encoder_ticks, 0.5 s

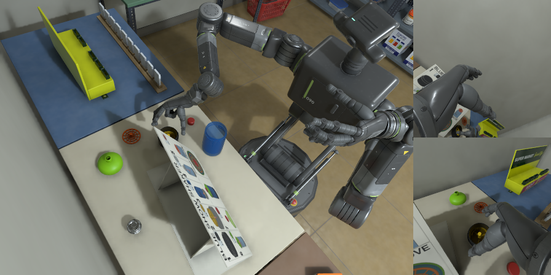R joints 111 65 -106 119 42 -75 135, 570 -321 866, 48 27 -83, 48 -88 0, 96, tips 15 -11 123, 22 104 125, 6 100 126, -10 40 66, -21 39 60. L joints 85 12 -8 124 43 -91 113, 466 65 1297, 28 -96 9, -96 -28 -2, 96, tips 15 12 123, 21 -106 124, 4 -106 125, -13 -107 122, -28 -104 102. Torso joints 171. Base. Camera 934 136 1723, -43 -33 -84, -73 67 11
3310,2790,840,3396,2526,1191,3589,96,15,-11,123,22,104,125,6,100,126,-10,40,66,-21,39,60,3017,2180,1960,3454,2541,1010,3330,96,15,12,123,21,-106,124,4,-106,125,-13,-107,122,-28,-104,102,171,0,0,2048

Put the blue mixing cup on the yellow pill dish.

3341,2801,855,3389,2579,1202,3499,96,15,-11,124,24,104,125,6,104,126,-10,40,66,-21,39,59,3017,2180,1961,3454,2541,1010,3330,96,15,12,123,21,-106,124,4,-106,125,-13,-107,122,-28,-104,102,171,0,0,2048
